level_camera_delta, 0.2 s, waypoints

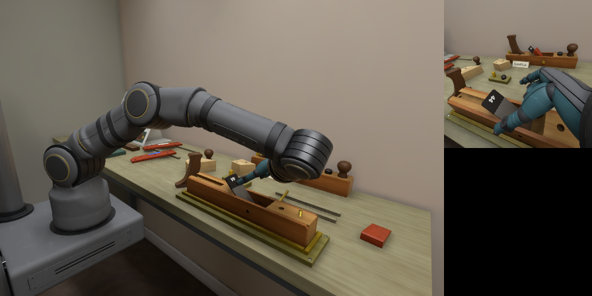R 79 216 520, -62 63 47, 63 4 77, 60, tips 13 -10 103, 13 89 104, 5 36 62. Base. Camera 335, 1 27 96, 100 -3 0

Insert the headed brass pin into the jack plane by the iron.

R501499500498503501488t500512501i500492501m500500500 B500500500
